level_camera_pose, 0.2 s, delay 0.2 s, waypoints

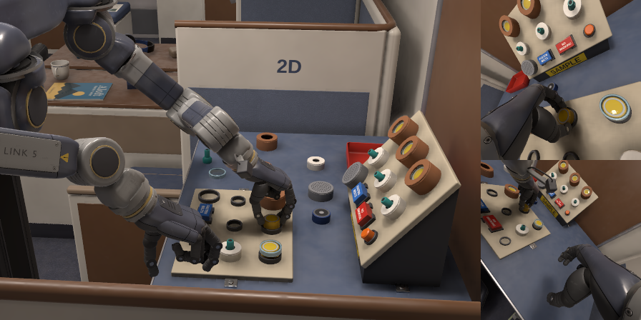R -94 568 746, 0 100 0, 96 0 27, 68, tips 15 5 124, 24 88 126, 6 88 126, -10 40 66, -22 39 59. L 67 658 1026, 0 100 0, -96 0 -27, 28, tips 16 -24 124, 24 -67 125, 7 -67 125, -10 -43 56, -22 -42 50. Base. Camera 699, 0 46 89, 100 0 0
R476642437500600500596500527068t500500500i500500500m500500500r500500500l500500500 L517665507500600500404500473028t500500500i500500500m500500500r500500500l500500500 B500500500

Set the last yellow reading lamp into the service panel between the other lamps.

Rm500501500 L517665507500600501404500473031t500502500i500497500m500497500l501501500
